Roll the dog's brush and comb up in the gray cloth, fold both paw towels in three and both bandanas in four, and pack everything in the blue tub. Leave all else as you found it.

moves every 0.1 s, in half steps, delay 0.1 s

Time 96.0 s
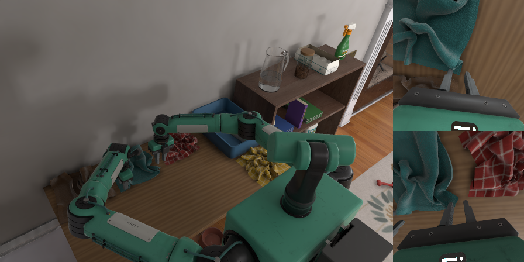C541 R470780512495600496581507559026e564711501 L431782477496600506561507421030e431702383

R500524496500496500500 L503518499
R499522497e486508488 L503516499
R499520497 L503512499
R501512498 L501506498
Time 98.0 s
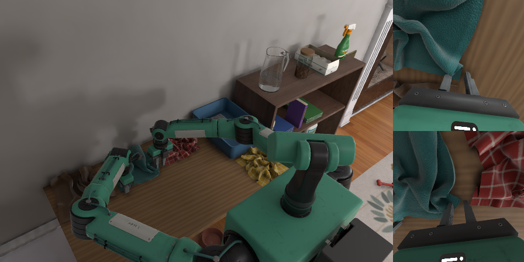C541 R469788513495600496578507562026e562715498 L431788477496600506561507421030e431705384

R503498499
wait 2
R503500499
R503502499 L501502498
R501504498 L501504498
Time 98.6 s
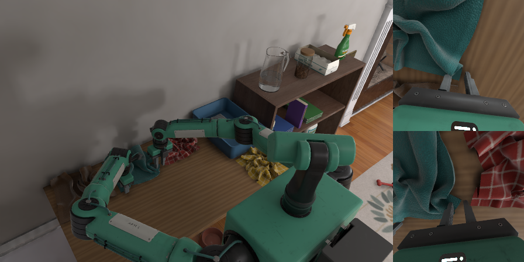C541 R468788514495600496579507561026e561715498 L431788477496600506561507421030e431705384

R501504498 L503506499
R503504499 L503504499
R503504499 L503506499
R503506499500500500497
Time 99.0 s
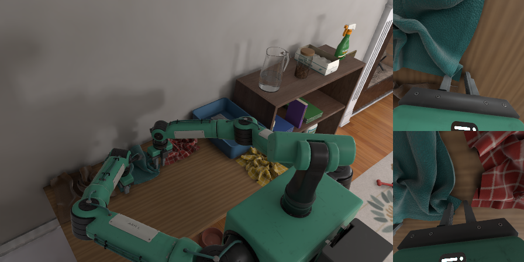C541 R468790513495600496579507561026e561716498 L431789477496600506561507421030e431706385

R501506498500500500508
hold
R503504499
L502506501500502500492
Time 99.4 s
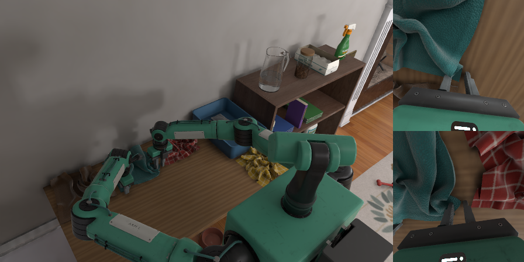C541 R468790513494600495579507561023e561716497 L431789477496600506561507421030e432706385

L498506504
R501504498500500500492 L498504504498500499494
R497504496 L498504504
R497504496501500498495 L499506502500500500496
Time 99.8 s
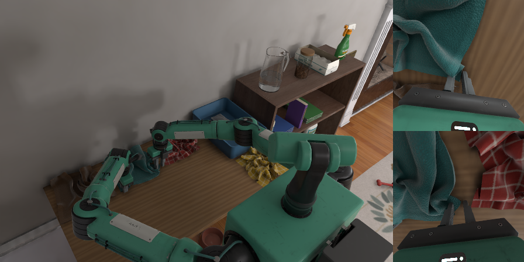C541 R468790513494600495578508561018e561716497 L430789478496600506560507421017e432706385

R498504495 L498506504
R498504495500500500497 L498504504499500502495
L498504504
R499504497500500500497 L499506502498500499497
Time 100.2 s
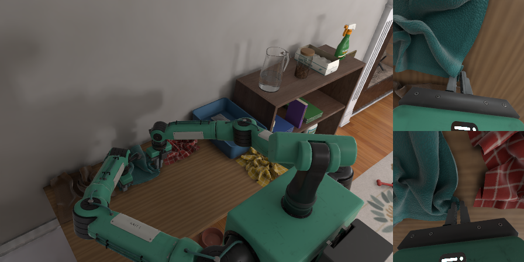C541 R467790512494600495579507561009e560716496 L430789478495600506560508421009e432706386

R497504496 L499506502
R497504496 L499508502
R498504495
R498504495 L498504499
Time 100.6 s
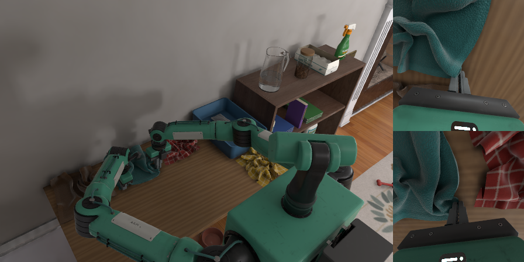C541 R467790512494600495579508561003e559716496 L429789479496600506560507421003e433706387

hold
hold
hold
L501506498
hold
hold
R501504498
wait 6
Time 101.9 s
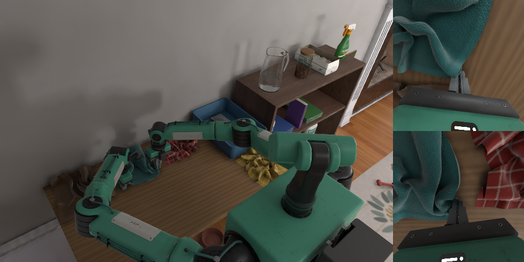C541 R466790512494600495579507561003e559716496 L429789479496600506560507421003e433707387

hold
R501500498503502499500 L501502498
R501496498503504499500 L501498498
R504488497503508499500 L500490496
R508478497504512500500 L502480492
R511472497504512500500 L505474491
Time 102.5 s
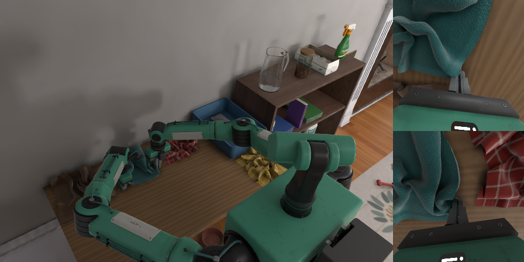C541 R466789512495600497580506559003e559715496 L429788479496600505560507421003e433706387

R512470495504512500500 L506470492
R512468495504514500500 L506468492502500501500
R512466495504516500500 L505468491
R513464493504518502500 L506466488501500503500
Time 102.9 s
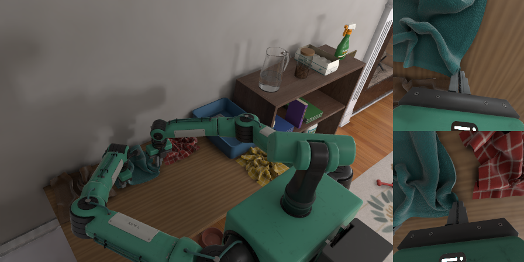C541 R468783511495600501586504551003e562712499 L430783478496600506560507421003e431703384

R514460489504518502500 L507462486501500503500
R520458488503520504500e521472515 L506458483504500502500e489476486
R523456487504520505500e519472516 L506456480504500502500
R523454485505520503500 L508454480504500502500
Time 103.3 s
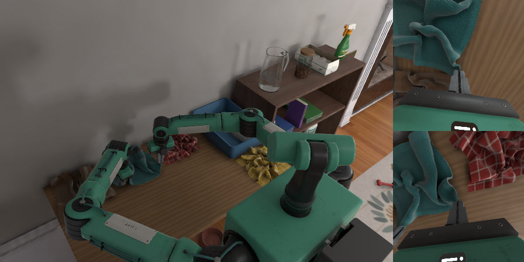C541 R471776509493600504592504539003e566707503 L430775475494600507560510421003e429699380

R523454482504520502500 L507452481
R523454485503520504500 L507452481501500503500
R523454485503520504500 L508452480503500504500
R523452485504518502500 L510452480
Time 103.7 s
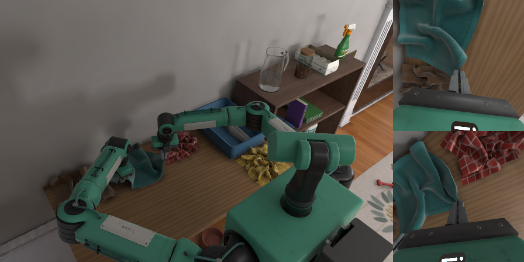C541 R475766506492599509596506526003e572702507 L431765471492599509560512421003e427693375

R522450484504518502500 L507450481504500502500
R521450486501516503500 L506452483
R520452488500514504500e520474506 L509452482502500501500e497476487
R522452489500512504500 L509450482501500503500e498474486
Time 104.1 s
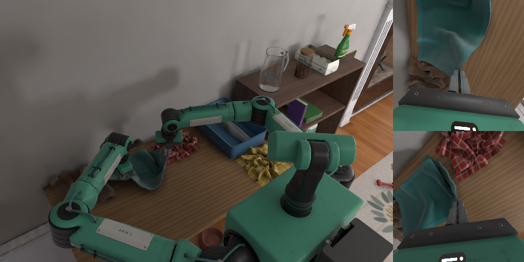C541 R479756503491599512599507513003e576697509 L433756467491599512560515421003e425689369

R523450487501512503500 L511448483503500504500e498476486
R521448486501512503500 L509448482504500502500e498480483
R519448485503512504500 L509448482504500502500e498482486
R521448486503512504500 L508448484e500478487
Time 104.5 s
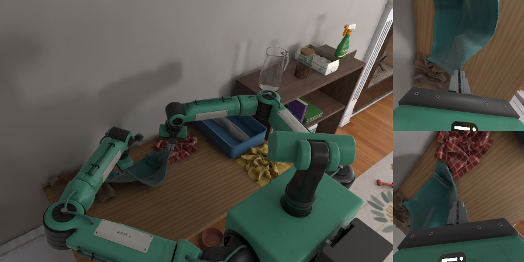C541 R483746501489598513599510504003e580690510 L435745464489598514560518422003e425683365

R522446489501514503500 L510446485502500501500
R522446489500514504500 L511446483502500501500
R520448488500512504500 L511448483503500504500
R516460490501508503500 L506458488
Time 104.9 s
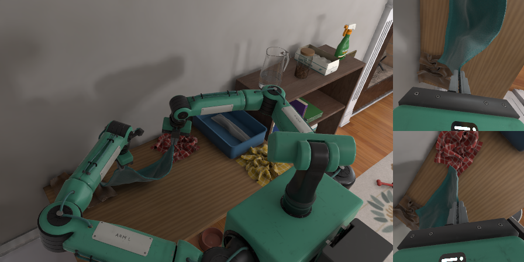C541 R487735499488598516599513494003e584685511 L436734461488598515560519422003e424679361

R513474493502506501500 L505472491
hold
L503494499
R503498499
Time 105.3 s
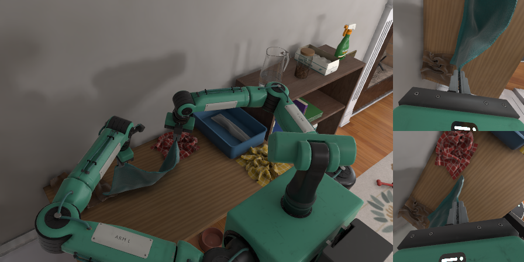C541 R489729497487598517598515490003e585682511 L437728459487598516559521422003e425676359

hold
hold
hold
hold
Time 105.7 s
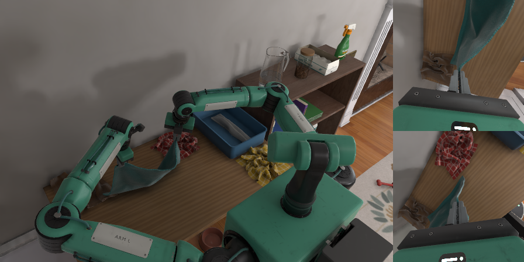C541 R489729497487598517598515490003e585682511 L437728459487598516559521422003e425676359

hold
hold
hold
hold
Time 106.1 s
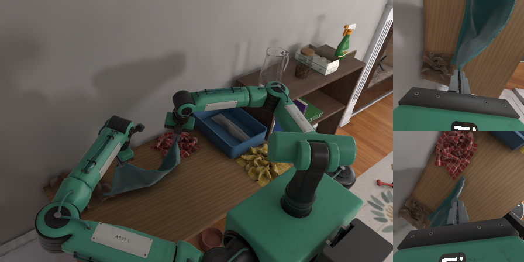C541 R489729497487598517598515490003e585682511 L437728459487598516559521422003e425676359

hold
hold
L503498499502500501500
hold
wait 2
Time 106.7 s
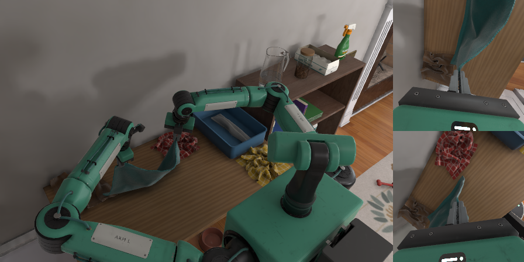C541 R489729497487598517598515490003e585682511 L437728459487598517559521422003e425676359

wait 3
R508496502 L504496497
R514494503 L507494495
R523492507 L510490494502500501500
R531490509501500503500 L513490493
R536490509 L514490491502500501500
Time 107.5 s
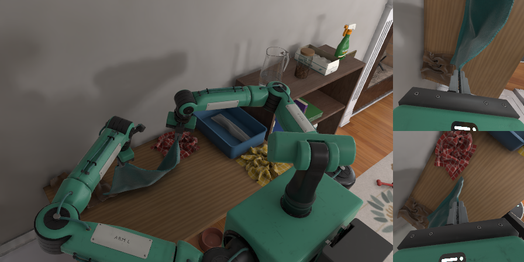C541 R491728498487598517598515490003e588682512 L438727458487598517559522422003e424676358

R535494507 L514492489502500501500
R534496508e532496508 L513494489502500501500
R533496506502500501500 L513498489502500501500
R531496505 L514498489502500501500
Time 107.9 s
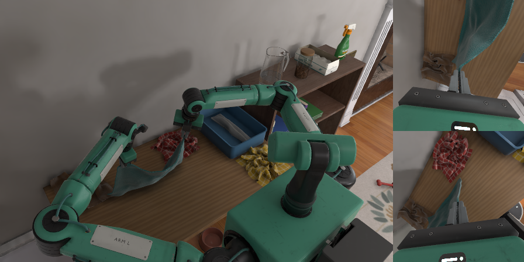C541 R498727500486597518598516490003e595682514 L440726456486597519559523423003e424676356

R532498503 L514498489502500501500
R532500503501500503500 L514500489502500501500
R531502500 L515502488502500501500
R530506498502500501500 L518504487502500501500
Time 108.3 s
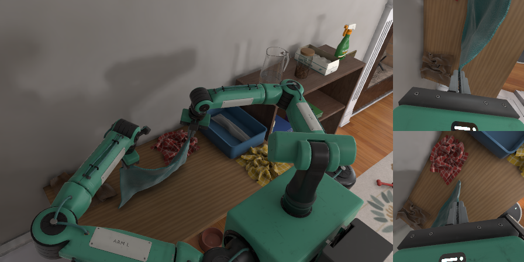C541 R504727501485597519598517490003e602682516 L442726454485597520559525423003e424676354

R530508498 L518508487502500501500
R530512498502500501500 L517512489
R530514498 L517514489502500501500
R531516496502502501500 L518516487503500504500e498502495
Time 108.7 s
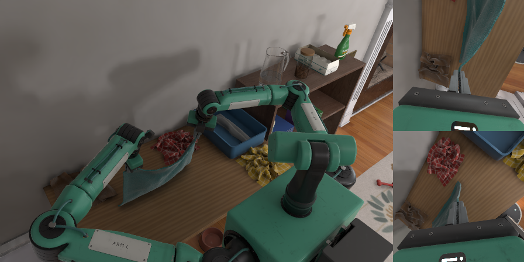C541 R510729501484597520598518491003e608683517 L446728452485597521559526423003e424677353

R530516495502502501500 L519516485e498502495
R523512494502500501500 L514510489e500500500
R515508497 L510508494
R508504497 L506504496
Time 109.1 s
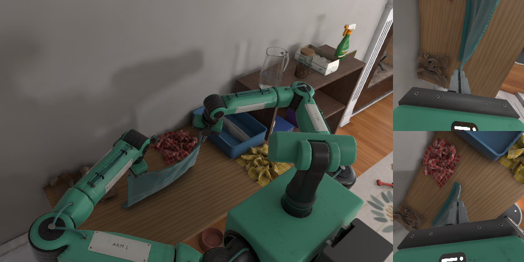C541 R516732501483596521598519490003e613685518 L449731450483596522558528424003e423677352

hold
hold
hold
hold
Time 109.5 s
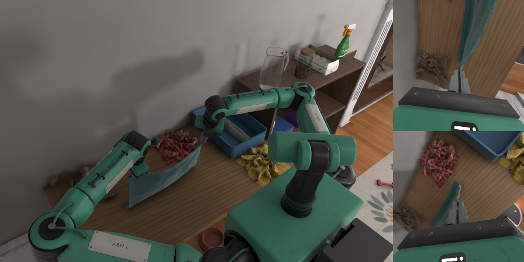C541 R517733501483596521598519490003e614685518 L450733450483596522558528424003e423677352

hold
L499498497
hold
hold
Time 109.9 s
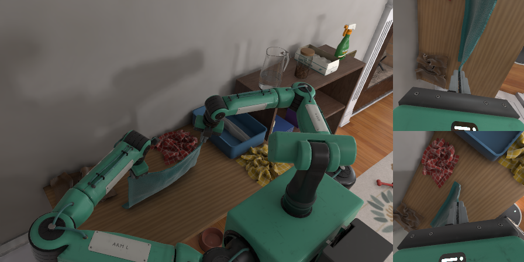C541 R517733501483596521598519490003e614685518 L450732450483596522558528424003e423677351

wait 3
R501498498502500501500
R505502496 L505500496502500501500
R507508490 L507506490
R512518486 L512518481
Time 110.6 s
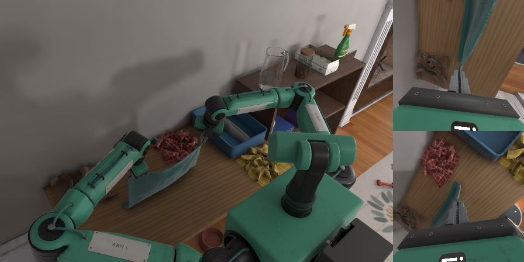C541 R517733500483596521598519491003e614685518 L450733449483596522558528424003e423677351

R516528481501500503500 L517528475502500501500
R521534477 L520532470
R522534475504500502500 L521534468502500501500
R520534474e508512502 L520534470502498501500
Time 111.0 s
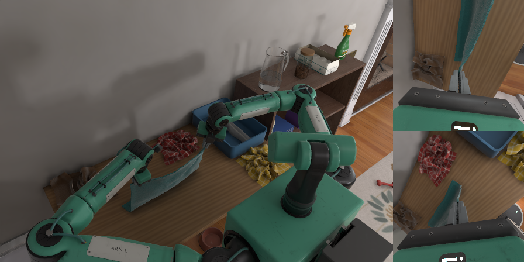C541 R520739497482596522597520491003e616688518 L452738445483596523558529424003e422680348

R520536474502500501500e506512501 L520536470
R520536474501500503500 L520536470
R522536475 L520536470502500501500
R522536475 L520534470
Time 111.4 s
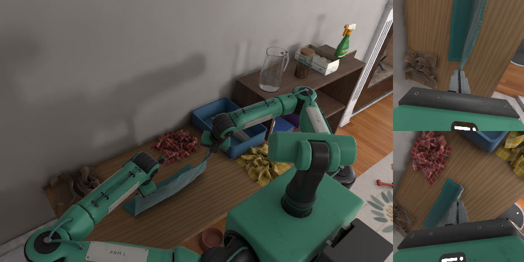C541 R524747492481595524597522491003e618691518 L457746439482595524559530425003e422683345

R520536474499500502500 L521536468
R518538473 L521536468
R521538473496500503500 L520536470
R521538473496500503500 L520538470e500514496
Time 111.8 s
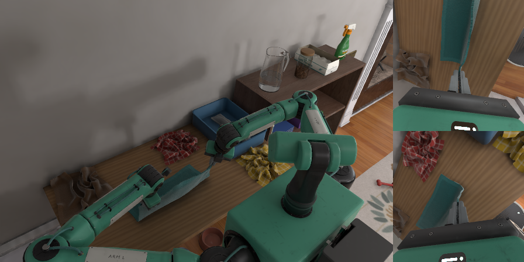C541 R528755487480595523597523491003e620696518 L461754433481595525559531425003e421688342

R523538473496500503500 L521538468
R521538473495500504500 L520538470
R521538473494500504500 L520538470
R520538474 L519536472
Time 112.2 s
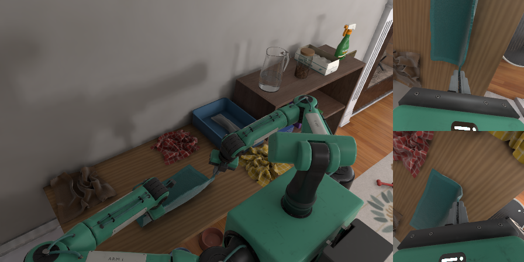C541 R532763481478595520596525490003e623702518 L465762427481595525559531425003e421691340

R519536476496500503500e508516497 L519536472
R517534475495500504500e513516497 L518534473
R516532477494500504500e515522497 L518532473
R517532480495500502500 L517530475
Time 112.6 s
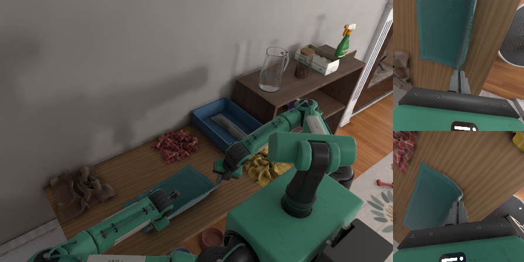C541 R536771476476595517596526489003e625706518 L469770421481595525559531425003e421696339

R517532480494498504500 L516530477
R515530479494498504500 L514528478
R515528480495500504500 L513528480
R514526482495500504500 L515526480
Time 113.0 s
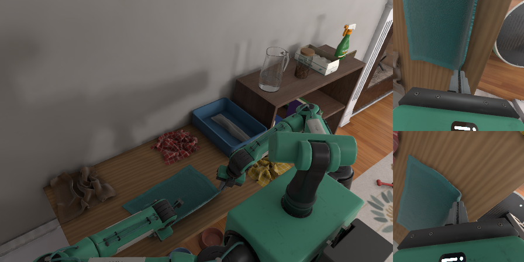C541 R539778472474596513595528489003e629711517 L472777416481595525559531425003e421700338

R513526484495500504500 L515524480
R511524483495500502500 L514522482
R513520484495500502500 L511520483
R512518486496500503500 L511518483
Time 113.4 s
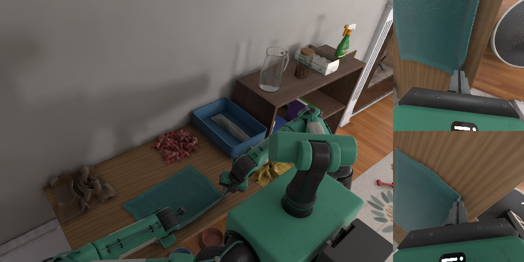C541 R542784468472595509595529488003e632715516 L474783413481595525559531425003e421704337

R512516486496500503500 L510516485e500508500
R509512487496500503500 L508512488e501506503
R506508492496500503500 L506508492e502504505
R505504496 L504504493
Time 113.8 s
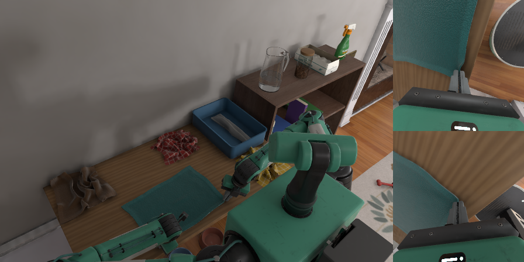C541 R544788466470595507594531487003e634718515 L476786410481595525559531425003e421706337

L502500496
hold
hold
R501498498500500500515 L501498498500498500515
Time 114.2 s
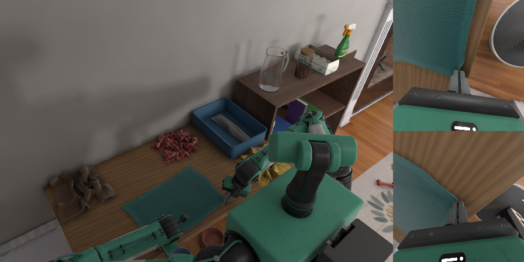C541 R544788465469595506594531487003e635718515 L476787409481595525559531425003e421706337

hold
hold
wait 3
R504494497501498498500 L505494496
R508488497500498496500 L506488492498502499500
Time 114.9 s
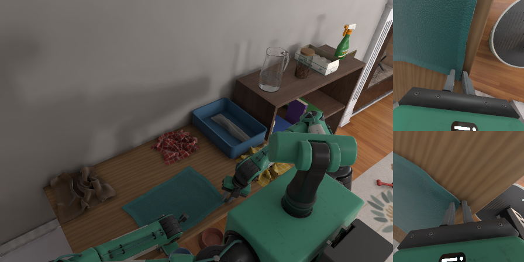C541 R544788465469595506594531487018e635718515 L476787409481595525559531426018e421706337

R511478497501500494500 L506480492495502497500
R514472498499502493500 L507472495491502495500
R515466501496514491500 L509464505491508495500
R516464508491526491506 L511458519491516495506
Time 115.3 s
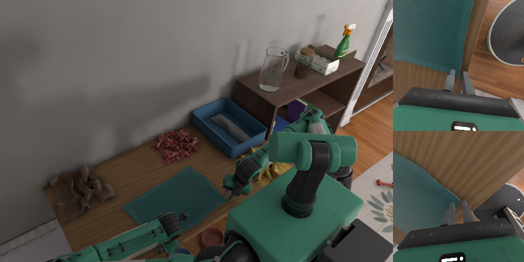C541 R546784465473596506595527487018e635716515 L478783408484596522559527424018e421704337

R517462511491532491500 L512452538491522495500
R518460514491534491500 L516450551491522495500
R516464513491536491500e505474503 L521454560491522495500e508462567
R514470512491536491504 L520462562491522495504e508464572
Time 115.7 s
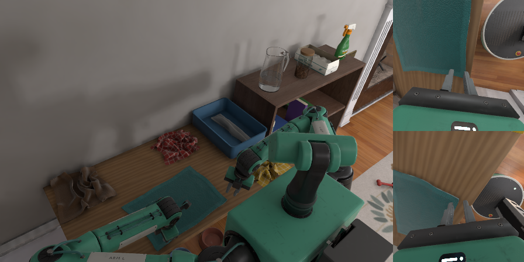C541 R549776467481598505592519465024e636712516 L480774415490598517549520415024e421697344

R507478508493536492500 L519472559493522496500
R504484502494536495500 L518482552495524497500
R501488498496536495500 L516486551496526500500
R501490498496536495500 L515490550496526500500
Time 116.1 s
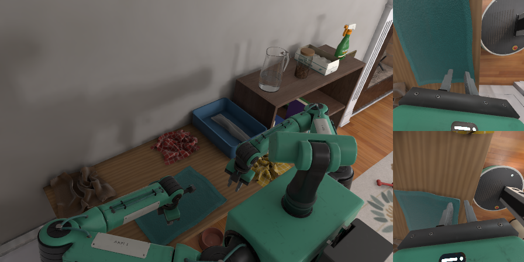C541 R551772469487599503582513444028e636709516 L483768427494599513536514408028e422691358

R500490500496536495500 L516490553496524500500
R500490500496536498500 L516490553496524500500
R499492497496536498500 L516490551497526501500
R499492497497536496500 L516492551497526501500
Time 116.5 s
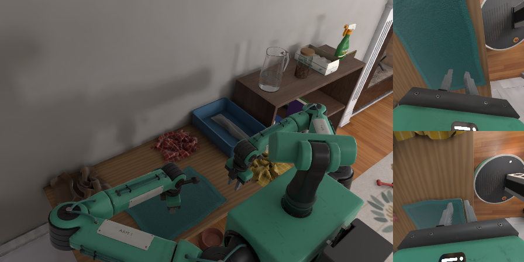C541 R551770470491600503562508422028e634709516 L486766440497600509516510402028e425690370

R499492497497536496500 L516492551496526500500
R499492497497536496500e490496502 L516494553496526500500e525494551
R499494497497536496500e487496503 L516494553496524500500
R499494497497536496500 L516494553497524501500
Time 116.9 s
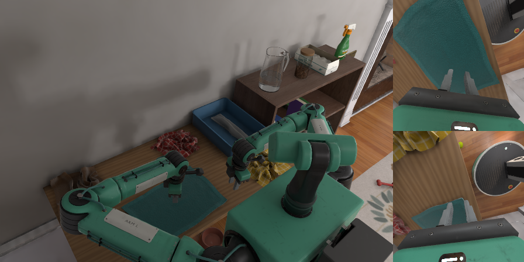C541 R551769469494600503542505409028e632709517 L489765450499600506499506400028e430689381

R499494497495536497500 L516494551497526501500
R500494496495536497500 L518496552496526500500
R498496495497536496500 L518496552496524500500
R497498496497536496500 L517496554497524501500
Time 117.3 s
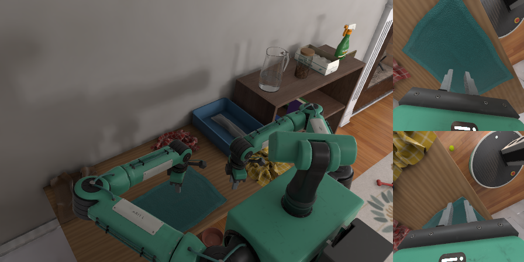C541 R550767469498600501513502401028e630710517 L493764463499600503479503402028e435689391

R497498496497536496500 L517496554497526501500
R497498496498536499500 L518498552498526499500
R496498494500536500500 L518500552500524500500e537504546
R496498494500538500500 L520502553502524501500
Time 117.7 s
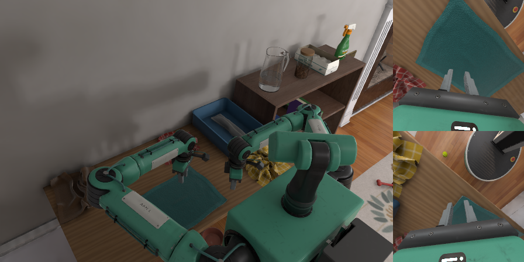C541 R550767469500600500486500401028e628711517 L496763475500600500461500408028e442690401

R494498495500538500500 L520502553502524501500
R494500495500536500500e490498502 L520504553500524500500
R492500494500536500500e490500502 L522506554500524500500
R493500492500536500500 L522506554503524499500
